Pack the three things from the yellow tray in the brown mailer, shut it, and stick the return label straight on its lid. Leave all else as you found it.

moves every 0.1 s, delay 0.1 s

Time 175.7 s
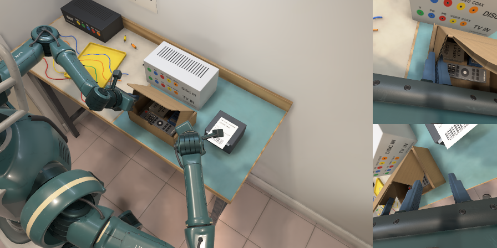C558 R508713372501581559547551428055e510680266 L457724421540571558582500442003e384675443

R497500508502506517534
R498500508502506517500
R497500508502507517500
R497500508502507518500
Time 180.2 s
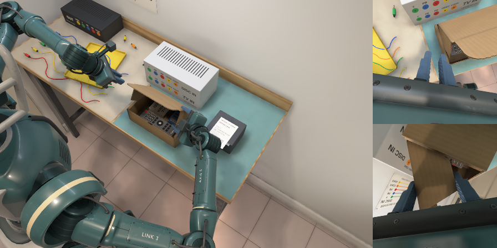C558 R497719396457549576455561435067e510695280 L447700424540586532540515410016e363655448

L516482513499516510500
L515482514499517510500
L515482512498517509500
L516485510498516509500
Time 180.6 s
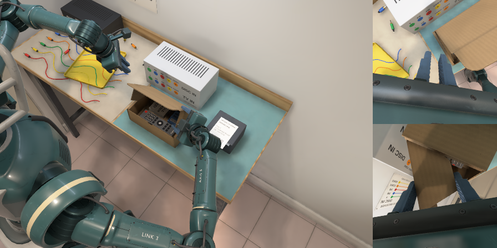C558 R497719396457549576455561435067e510695280 L453692430534592521515516403016e366652447

L519489504499517509540
L521493497499517509540
L522498489499516509540
L524503483499516510540
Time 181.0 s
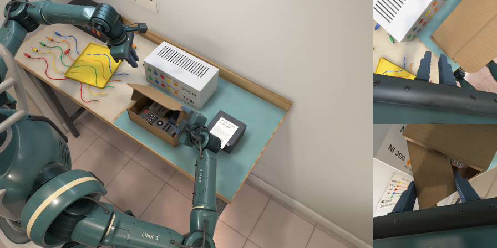C558 R497719396457549576455561435067e510695280 L462688431525596511489514402016e375650445

L525506480499516510540
L526506480498516509540
L526505480498516509540
L525505480498516509536
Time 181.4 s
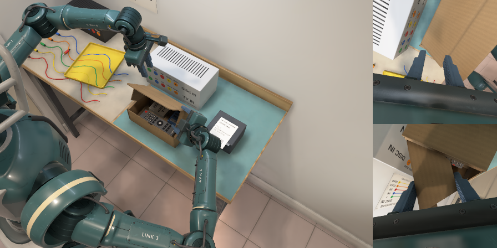C558 R497719396457549576455561435067e510695280 L472690423513599504465508407039e391649438

L524506480499515508500
L520507482499513507500
L512510484499510505500
L502515486500505503500
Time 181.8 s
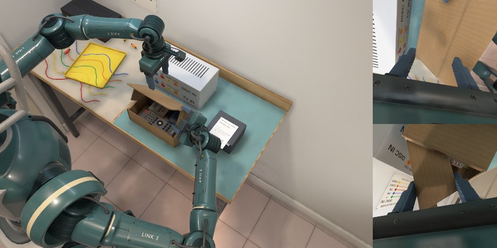C558 R497719396457549576455561435067e510695280 L482693414501600500445501416070e407650427

L495517489
L493518490
L494519492
L495523494
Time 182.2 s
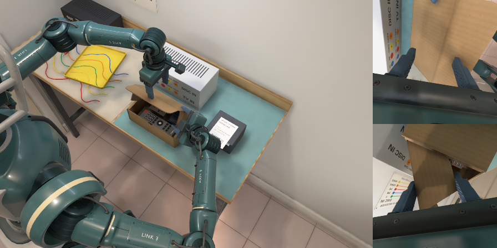C558 R497720396457548577455562436067e510695280 L480700409500600500443500418070e408653426

L498525497500500500493
L501527501
L503525506501500499481
L504524507
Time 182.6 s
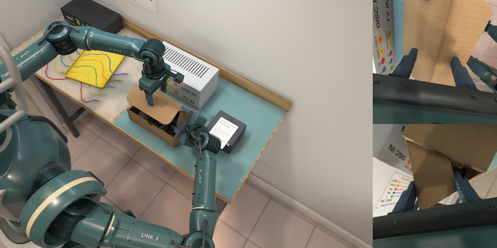C558 R497719396457548577455562436067e510695280 L479708408499600499443498418060e407657428

L503518507
hold
hold
L501502502
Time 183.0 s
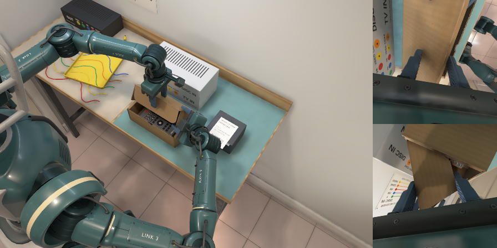C558 R497719396457548577455562436067e510695280 L480714409499600499442499418048e408660428

hold
hold
R499500500500499500523
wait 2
L501501502501499499497
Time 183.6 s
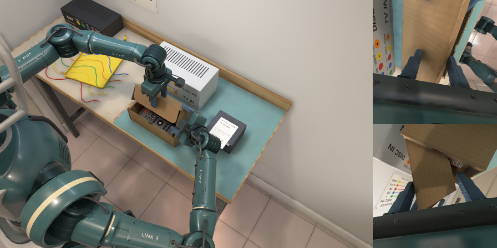C558 R497719396457548576455562436082e510695280 L480714409500600499443499418048e408660428

L501501502501499499496
L501501502501500500509
R503497496
R506492490 L500501502
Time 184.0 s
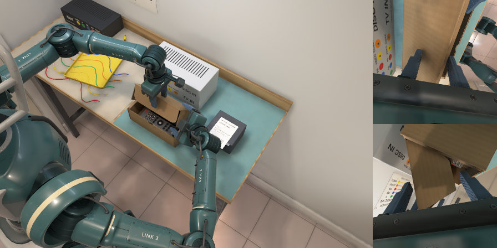C558 R497719396457548576455562435090e510695280 L480714409500600500443500418047e408660428

R511485481 L499502501501499499500
R516478473 L498505499504499497500
R517477472 L497508497508500495500
R513481477 L496510496510500493500
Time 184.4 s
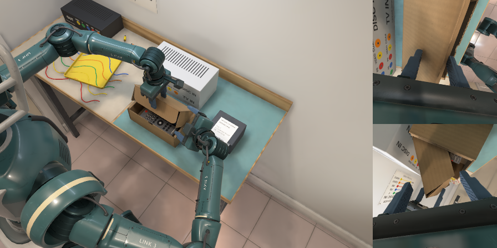C558 R503712387457548576455562436090e509691273 L479715408503600504443505418048e407660429

R508489486 L496512496511500492500
L496513496512500491500
L496514496512500492500
L496514497512499492500
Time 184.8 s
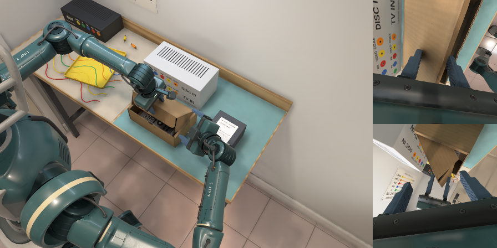C558 R505708382457548576455562435090e509687268 L478719406515597520444525421048e405659431

R500500500 L497514498512499492500
R500500500 L497514498511500492500
L497513498510500493500
L498511499509500494500
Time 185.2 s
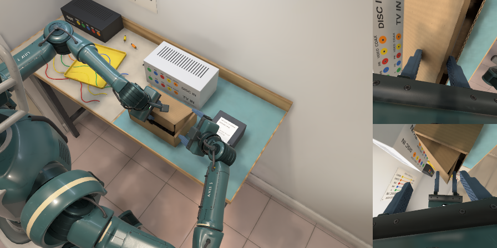C558 R505708382457548576455562435090e509687268 L477725404526590536449544426048e405659430

L498508499
L498505499498500502500
L497504497492500506512
L496504494489500508500
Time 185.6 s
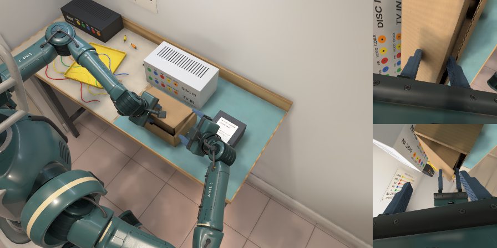C558 R505708382457548576455562435090e509687268 L476727403527588539450548428050e406660429

L494504493488499508526
L493505490488500509500
L494505492489500508500
L496506495491500506500
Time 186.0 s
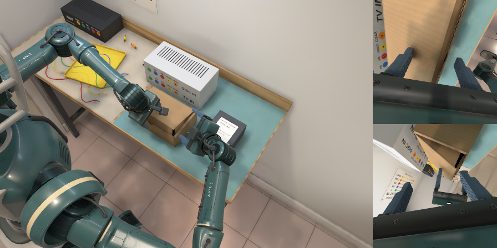C558 R505708382457548576455562435090e509687268 L474728400517595525445530422081e405662431

L497508496493500505500
L498510497
L498512497498500502500
L498513498
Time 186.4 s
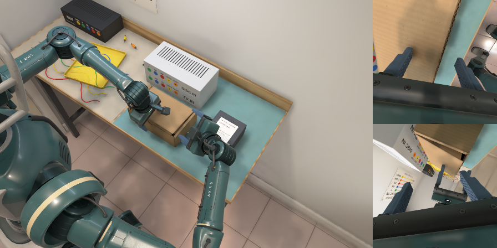C558 R505708382457548576455562435090e509687268 L473732399512598517444521420081e405665431

L499511499
L500507500
L500505499
hold
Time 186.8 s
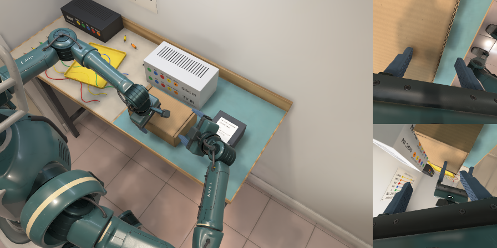C558 R505707382457548576455562435090e509687268 L472734399512598517444521420081e405667431

hold
L500504500498500501500
hold
R501501500
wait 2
R501500501
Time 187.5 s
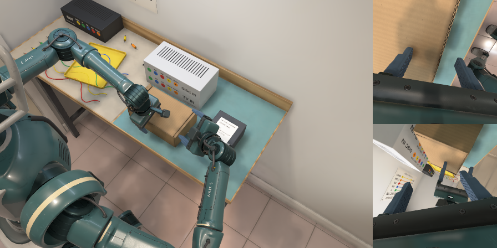C558 R505708381457548576455562435090e509687268 L472734399512598517444521420081e405667431

hold
R501501500499501500460 L500502500
R503502499498502498460 L500492499
R506503498496504495460 L499479500498500501460
R509505496494507492460 L496465505496499497460
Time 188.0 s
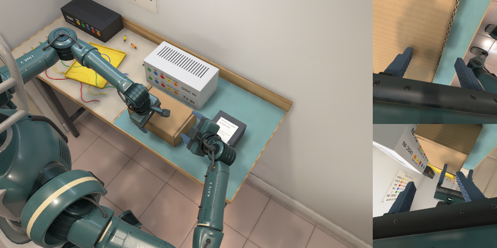C558 R506708381459551576455561435072e509686268 L472732398511598516444520419080e405666431

R511507494493510490468 L492460511494498492460
R513508494492511489500 L489470517491496488460
R514507494492511488500 L487484520490496486466
R514507494492511489500 L486492522489496485500
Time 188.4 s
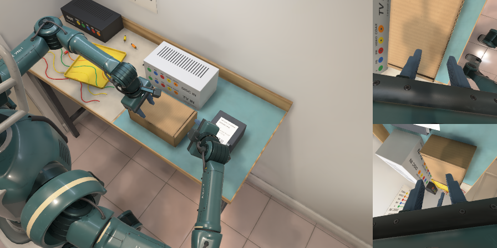C558 R511711379479563574455561435037e509682265 L469718404524597507450519415045e395661438

R513507493491511489500 L486492521488496485500
R513507493491511489500 L486492521488496485500
R514507493492511489500 L486492521489496485500e449511512
R514507493492511488500 L486491521489495485500e449510508
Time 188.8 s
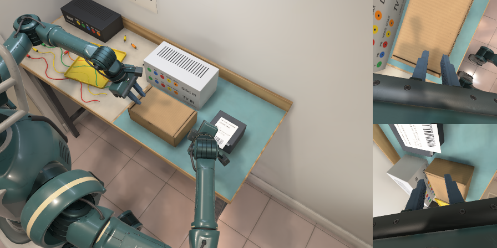C558 R517714376501574567454560435036e509680265 L463715413545589494459515410024e373667448

R513507492491511488500 L486490521488495485500
R514506492491511489500 L486491522488496485500
R514505493492511489500 L486491522489496486500
R510505494494509491500 L489492518491497488500
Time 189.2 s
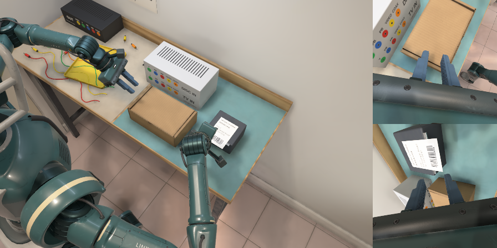C558 R523717373524579556454560435036e510680267 L456711423564575484468507406024e351672450

R507503495496506494500 L492494513493498491500
R504502497497503497500 L496497506496499495500
L499499502
hold
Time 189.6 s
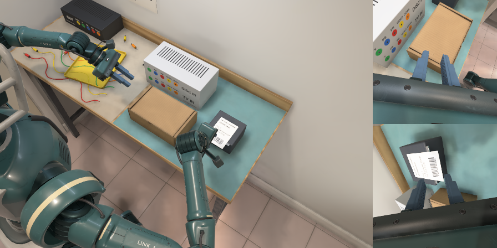C558 R525718371535580549453560435036e511681270 L453709427573566480472503404024e339675448

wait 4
R500499500
hold
hold
hold
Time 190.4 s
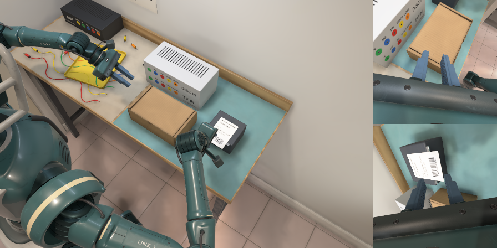C558 R525718371535580549453560435036e511682270 L453709427572566480472503404024e339675448

R504511504
R508522508
R510527510
R510524511
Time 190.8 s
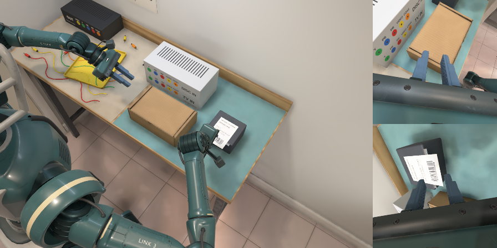C558 R528724373535580549453560435036e511683271 L453709427572566480472503404024e339675448

R508521510
R507516509500500499494
R505507506
R502497504501500500466
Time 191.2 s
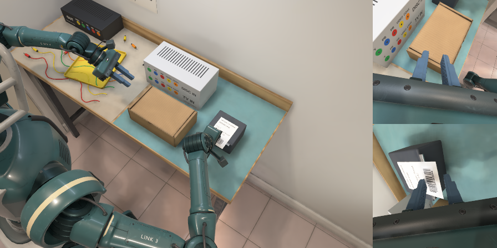C558 R531732378535580549454560435030e511688275 L453709427572566480472503404024e339675448

R501489502
R502487502
R503488503
R502492502
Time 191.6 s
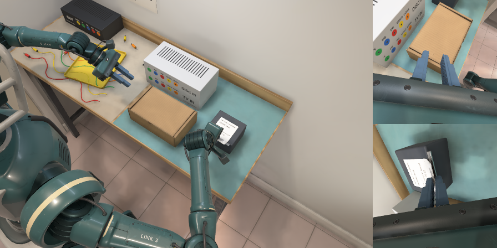C558 R532727379535579550454561436002e511687276 L453709427573566480472503404024e339675448

hold
hold
R499500499
hold
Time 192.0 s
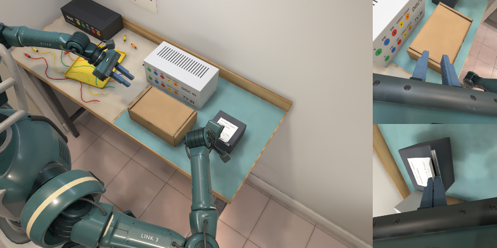C558 R532726379535580549454561435000e512687277 L453709427572566480471503404024e339675448

hold
hold
R499489499
R498477497
R495463496e503486499
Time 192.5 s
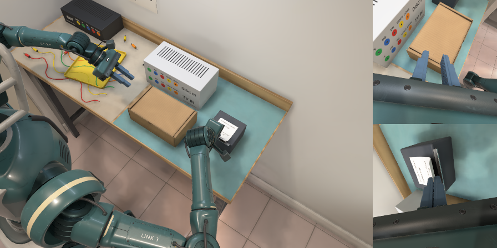C558 R532723379535580549454560435000e512686277 L453709427572566480471503404024e339675448

R491456498e504484503
R481459507e506487513
R469469518e506496528
R462478526500499500500e506499536
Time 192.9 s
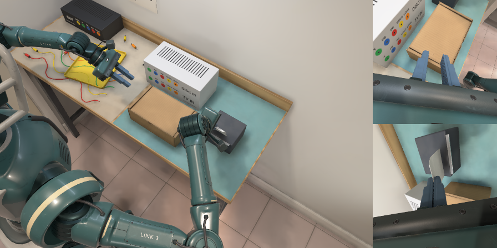C558 R527708379535580549454561435000e513681279 L453709427572566480471503404024e339675448

R459483529
R457489530501500499500
R457493531501500499500
R457500531
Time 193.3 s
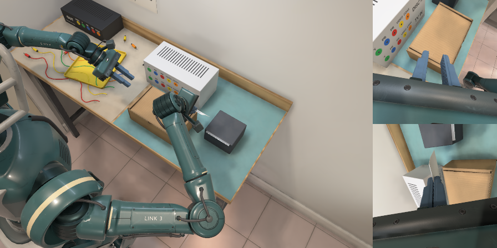C558 R508700392535579550455561435000e515681296 L453709427572566480472503404024e339675448

R457504530501499500500
R457509529
R460511528e487504541
R467510523
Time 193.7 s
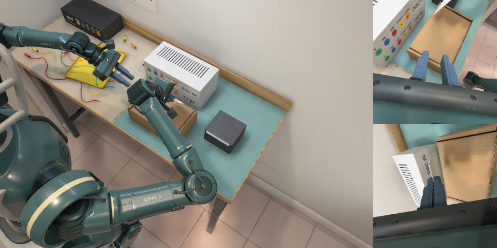C558 R490702405535579551455562435000e512683316 L453709427572566480472503404024e339675448

R476507516501500499500
R487504509
hold
R500500500
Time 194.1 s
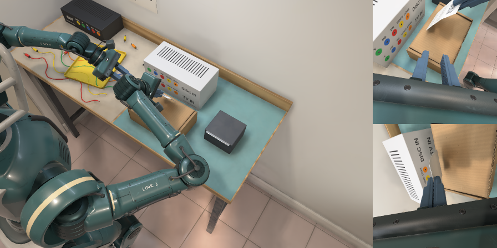C558 R481705411536578551456563436000e507684327 L453709427572566480471503404024e339675448

hold
R500501500
R501508502
R502515503500501500500
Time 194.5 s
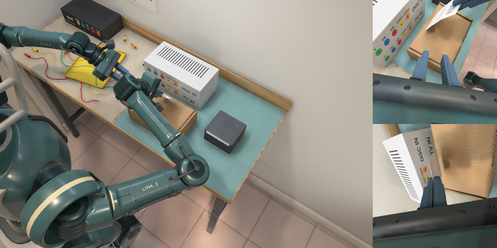C558 R481705411536578552456563436000e507684327 L453709427572566480471503404024e339675448

R499517499
R494516493 L501501500
R492515490 L509503498500502500500
R492516489 L519507496500505501500
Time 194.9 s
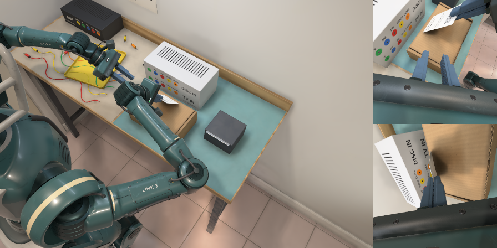C558 R480712409536578551455563436000e507688326 L454709427572566480471503404024e339675448

R494517490 L531511493499508501500
R494517491 L539514491499509501500
R495518493 L544516490499510501500
R496519495 L544516491499511501500
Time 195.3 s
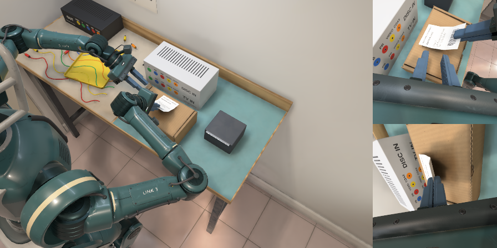C558 R477719405536578551455563436000e506692323 L468714424569567471460501408024e353678449

R498519496e500506495 L543519489499511500500
R498517497500500500512 L538521488499509500500e542511489
R499509499500500500500 L526525487500505500500
L513525488
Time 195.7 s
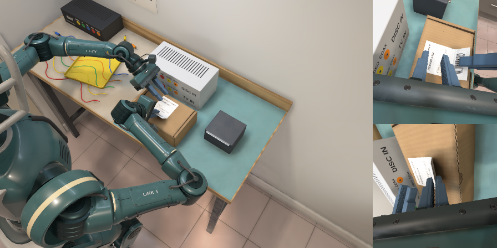C558 R476726404537578551455563436009e506695321 L485723419563567460447499415024e374684445

L504522493
L501514498
L500507500
hold
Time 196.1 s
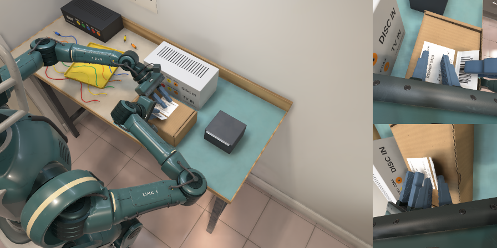C558 R476727404536578551455563436012e506696321 L487730417563567461447500415024e378687443

L499505500
hold
R500499500
R498493497
R496485493
R494481491
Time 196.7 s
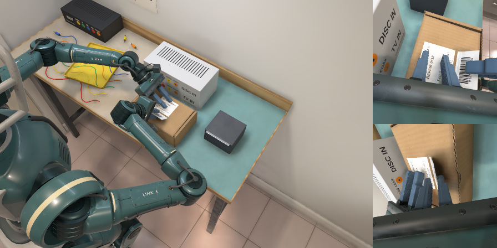C558 R476726403536578551455563436012e506695321 L487730417564566461447501415024e378688443

R496483493 L498504500
R502495499 L497500500500500501500
R509507504 L494497500502500500500
R513515507 L488497500504500498500
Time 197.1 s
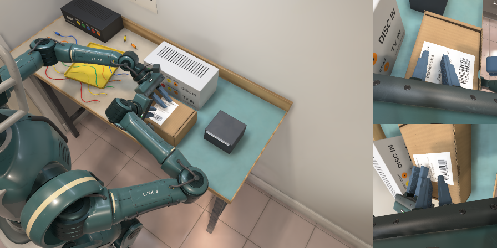C558 R475720401536578551455563436012e507693321 L487730417564567461447501415024e377688443

R513516507 L483500501504500497500
R509515505 L488504501
R504513502 L496506500501500500500
R502512500 L500505500
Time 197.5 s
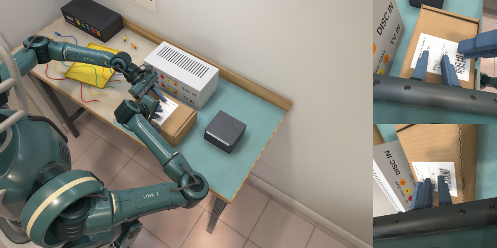C558 R479726404536578551455563436012e507695319 L481730417566566464447506415024e371687445

R500511500
R500507501
hold
hold
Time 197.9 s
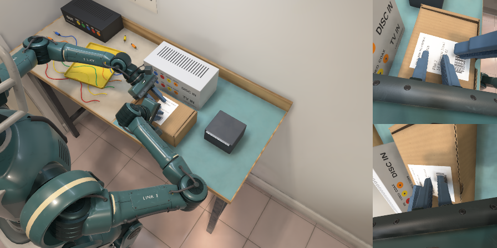C558 R480729403537577552456563437011e507697318 L481730417566566464447507415024e371687445

R500496500e502494502 L500496500
R501486499499500501540 L498485501500500501540
R505470495500500500540 L493470503500500500540
R509461488500500500540 L485461504501500500540
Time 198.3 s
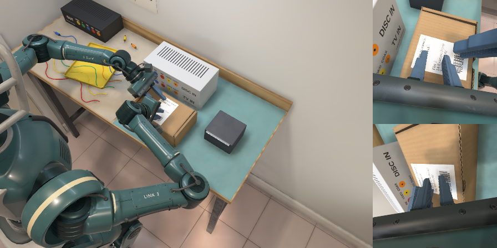C558 R480725403536578551455562436020e507695318 L481726417565567464447506415033e371686446

R516462479500500500540 L475463507500500500540
R522469472500500500540 L467470510500500500534
R524474469500500500538e512482463 L462474512
R523476469e510480462 L463476512
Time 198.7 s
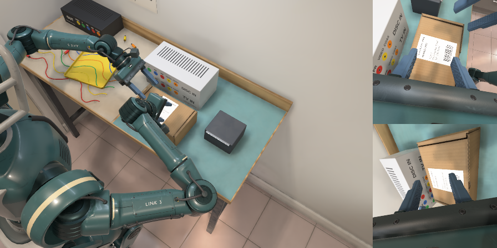C558 R488710394536578551455563436056e512688311 L469711421566567465448507415069e361679449

R519481475e506486468 L470481510
R514487483 L479488507
R508494491 L489494503
hold
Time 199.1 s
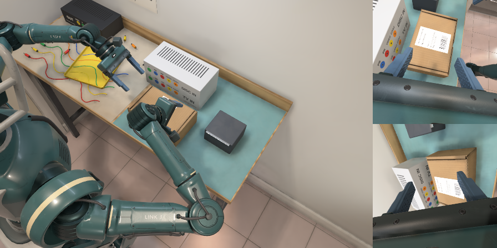C558 R495703384536578551455563436080e515682297 L458704424566567465448507415081e348675449

L500500500
hold
hold
hold
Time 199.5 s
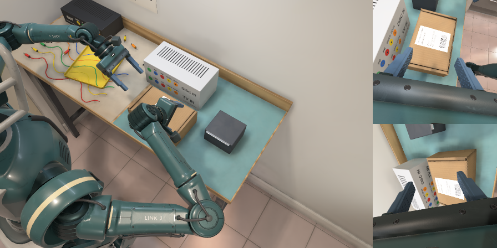C558 R495703384536578551455563436080e515682296 L457704424566567465447507415081e347675449

hold
hold
hold
hold
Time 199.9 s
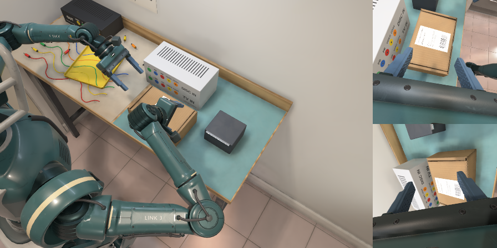C558 R495703384536578551455563436080e515682296 L458704424566567465447507415081e347675449

hold
hold
hold
hold
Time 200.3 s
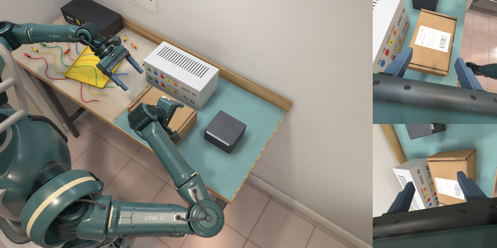C558 R495703384536578551455563436080e515682296 L458704424566567465447507415081e347675449

done
